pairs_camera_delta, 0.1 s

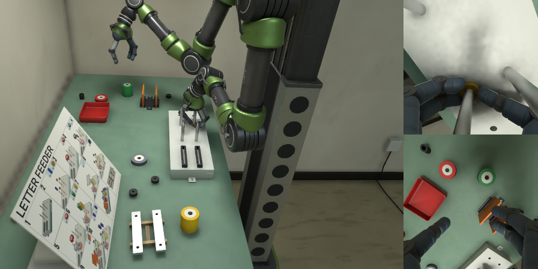R -339 -330 1446, -9 83 55, 65 -37 66, 60, tips 0 -39 145, 12 38 146, -12 38 146. L -33 -38 1373, -1 86 51, -87 -26 42, 15, tips 0 17 128, 12 -15 131, -12 -15 130. Base. Camera 773, 9 -83 -55

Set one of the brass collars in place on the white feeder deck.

R: position x=+0 y=+0 z=+0 grip=-10 thumb thumb_x=+0 thumb_y=+4 thumb_z=+0 index index_x=+0 index_y=-4 index_z=+0 middle middle_x=+0 middle_y=-4 middle_z=+0 | L: position x=+0 y=+0 z=-1 rotation rx=-0.1 ry=+0.0 rz=-0.1 grip=-3 index index_x=+0 index_y=+0 index_z=+0 middle middle_x=+0 middle_y=+0 middle_z=+0 | base forward=+0 left=+0 turn_left=+0.0
